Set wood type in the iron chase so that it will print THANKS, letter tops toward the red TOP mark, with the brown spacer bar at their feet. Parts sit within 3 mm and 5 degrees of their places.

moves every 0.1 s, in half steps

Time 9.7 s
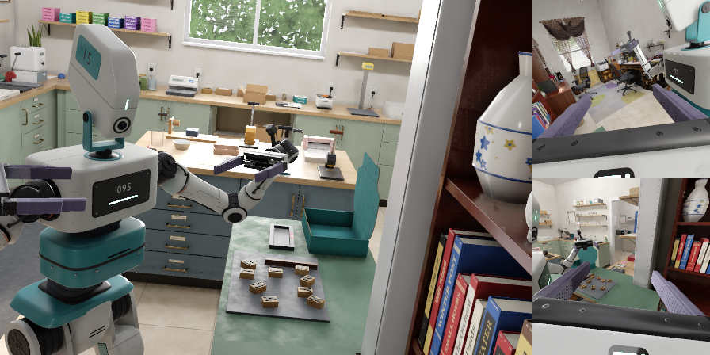C517 R416597514587507548547514413128e343663499 L490613616445508417418510556128e493668697

B547500500
B538500499
B529500499
B518500500
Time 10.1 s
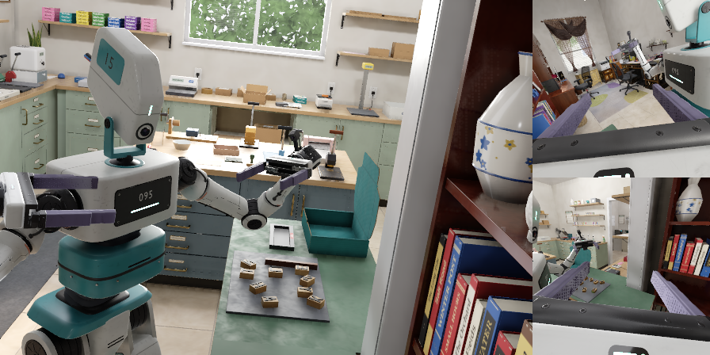C517 R433597503587507548547514413128e358663489 L507613605445508417418510556128e508668688

B507500501
B500500508
B499500520
L501500502 B500500535
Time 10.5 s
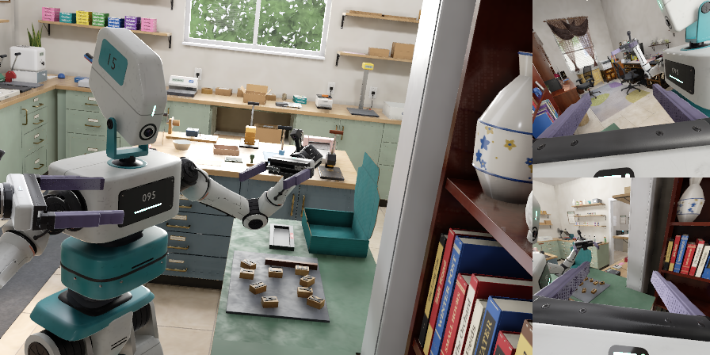C517 R436597503586507551549513414128e363663487 L508613607447508416416510554128e507668690

R504502500 B501500548
R503500501 B501500559
R501500502 L499500503 B500500567
B500500571
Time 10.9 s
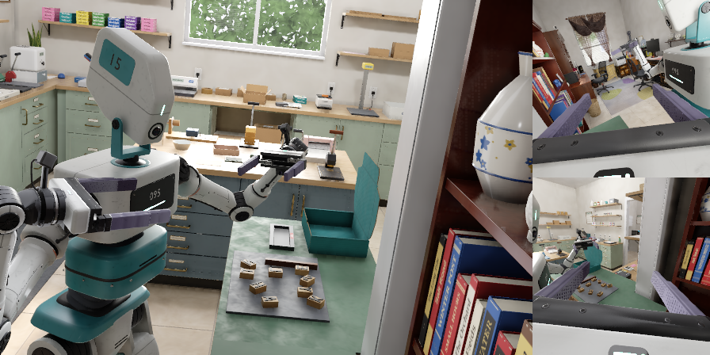C517 R455597510576507565563513424128e385663482 L508613625462508408408510538128e492668706

R501500502 B500500572
B500500570
B500500565
B500500556
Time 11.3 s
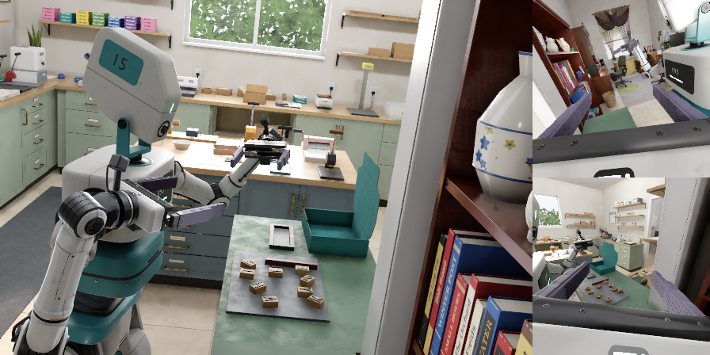C517 R476597523561507579578513439128e413663480 L503613647483508402402510518128e470668722

B500500545
B500500532
R498500496 B500500518
L501500497
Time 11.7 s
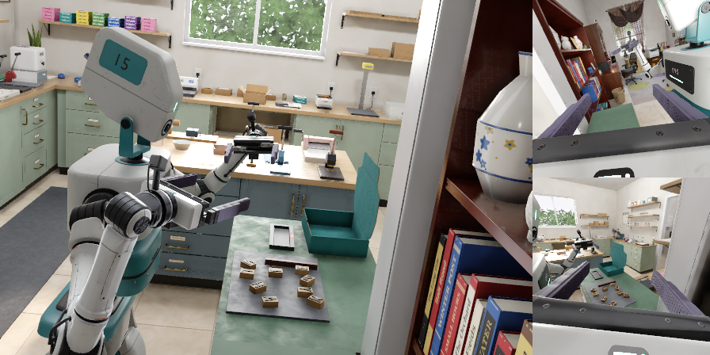C517 R485597531552507585584513447128e426663482 L499613656493508401401510508128e458668728

hold
hold
R500500500
hold
hold
